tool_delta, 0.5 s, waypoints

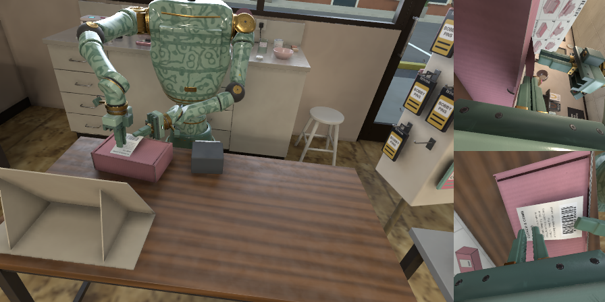R -328 566 822, -2 100 -3, 22 3 97, 12. L -300 590 912, -61 4 -79, 0 -100 -5, 0. Base. Camera 686, 5 57 82, 100 -8 0

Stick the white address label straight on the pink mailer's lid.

R499501531500500500500 L500498500500500500505 B500500500
